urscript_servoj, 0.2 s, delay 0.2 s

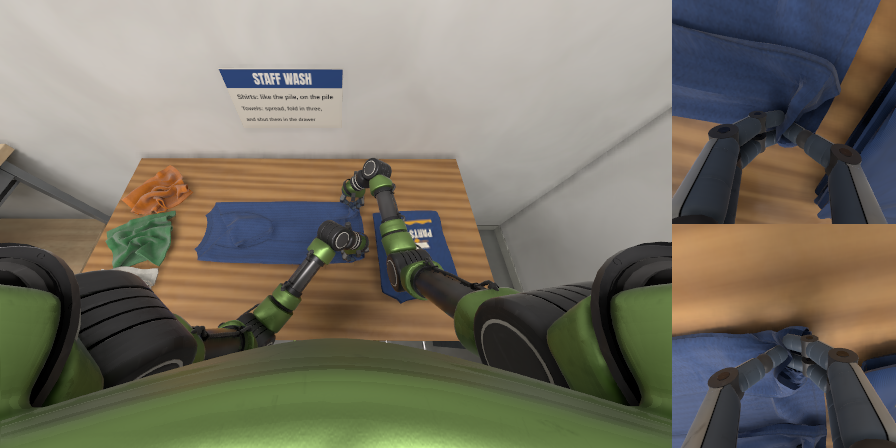R joints -9 22 73 38 -85 104, 599 -69 849, 0 -1 -100, -8 -100 1, 0, tips 0 -5 141, 12 7 144, -12 7 144. L joints -38 -4 106 27 -69 138, 375 -70 849, 0 -3 -100, 21 -98 3, 0, tips 0 6 141, 12 -7 144, -12 -7 144. Torso joints 677. Base. Head 0 63. Camera 97 0 1663, 45 0 -89, 0 -100 0
servoj([-0.1608, 0.3794, 1.2698, 0.6716, -1.4780, 1.8087]) # right
rq_move(255) # right
set_thumb([0.000, -0.005, 0.141]) # right
set_index([0.012, 0.007, 0.144]) # right
set_middle([-0.012, 0.007, 0.144]) # right
servoj([-0.6590, -0.0781, 1.8432, 0.4755, -1.2101, 2.4044]) # left
rq_move(255) # left
set_thumb([0.000, 0.006, 0.141]) # left
set_index([0.012, -0.007, 0.144]) # left
set_middle([-0.012, -0.007, 0.144]) # left
set_torso([0.677])
set_base([0.000, 0.000, 0.0000])
set_head([-0.0016, 1.0994])

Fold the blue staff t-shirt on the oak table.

servoj([-0.1951, 0.3841, 1.4195, 0.6569, -1.5621, 1.9172]) # right
set_thumb([0.000, 0.010, 0.133]) # right
set_index([0.012, -0.006, 0.138]) # right
set_middle([-0.012, -0.005, 0.139]) # right
servoj([-0.6417, -0.0814, 2.0100, 0.4344, -1.3674, 2.4551]) # left
set_thumb([0.000, -0.008, 0.134]) # left
set_index([0.012, 0.005, 0.138]) # left
set_middle([-0.012, 0.005, 0.138]) # left
set_base([0.000, 0.000, -0.0003])
